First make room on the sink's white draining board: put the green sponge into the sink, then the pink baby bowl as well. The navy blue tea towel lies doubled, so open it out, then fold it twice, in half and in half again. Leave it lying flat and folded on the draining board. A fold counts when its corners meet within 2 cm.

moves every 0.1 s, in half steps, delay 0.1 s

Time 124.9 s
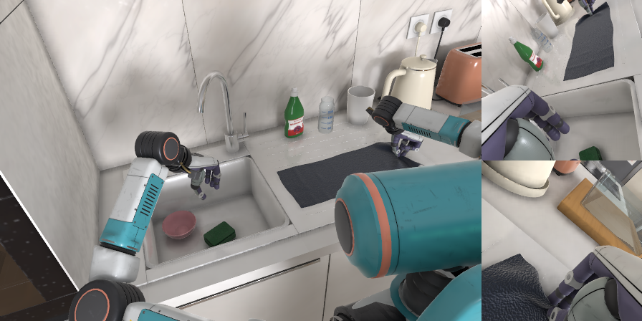C537 R621680485499600500595501532000t515540622i524552620m506551623r491530576l483531567e644629409 L467646415500600500441500419033t515476622i521429623m505429622r487428619l473426608e433636329

Rr500499496l502500496
Rr500499496l501499496
Rr500499496l501499496
Rr500499496l500499496
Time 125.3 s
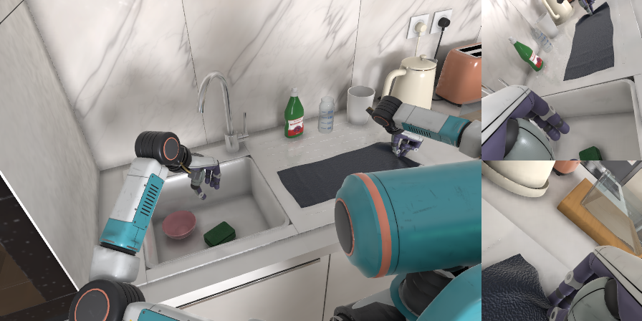C537 R621680485499600500595501532000t515540622i523552620m507551623r492529572l484530562e644629409 L467646415500600500441500419033t515476622i521429623m505429622r487428619l473426608e433636329

R494496502r500499496
R484478497498500498500r500499496l500501498
R470462494500500496500r500500496
R461454489502500494500l500501499
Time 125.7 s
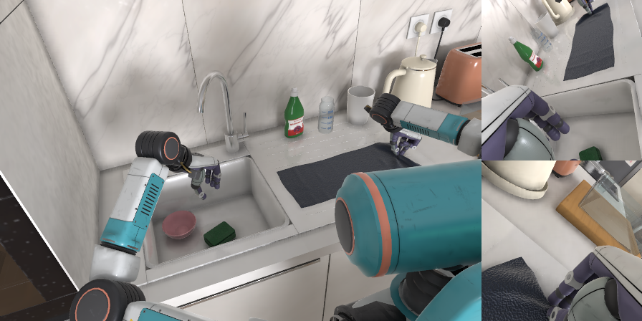C537 R619677484500600500595500532000t515540622i523552620m507551623r492528568l483530558e643628409 L468646415500600500441500419033t515476622i521429623m505429622r487428619l473426608e433636329

R455456488501500492500r500500497
R451462488501500492500r500500497
R447468486503500492500e467468509
R445474484501500492500e463454507
